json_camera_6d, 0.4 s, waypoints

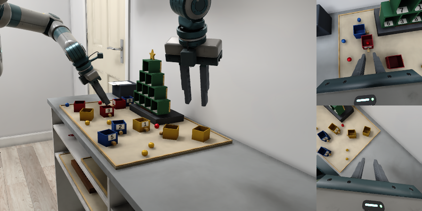R 101 -17 786, 13 81 57, 91 14 -39, 34. L -243 -21 1358, 40 78 48, 51 24 -83, 28. Base. Camera 395, 3 -96 -26
{"right": {"position": [0.101, -0.017, 0.786], "rotation": [0.398, -0.572, 0.717, 0.909, 0.138, -0.394], "gripper": 0.034}, "left": {"position": [-0.243, -0.021, 1.358], "rotation": [0.763, -0.575, 0.297, 0.506, 0.244, -0.827], "gripper": 0.028}, "base": [0.000, 0.000, 0.000]}

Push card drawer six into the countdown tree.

{"right": {"position": [0.102, -0.017, 0.787], "rotation": [0.398, -0.572, 0.717, 0.909, 0.138, -0.394], "gripper": 0.034}, "left": {"position": [-0.222, 0.000, 1.377], "rotation": [0.773, -0.568, 0.283, 0.485, 0.242, -0.840], "gripper": 0.028}, "base": [0.000, 0.000, -0.001]}
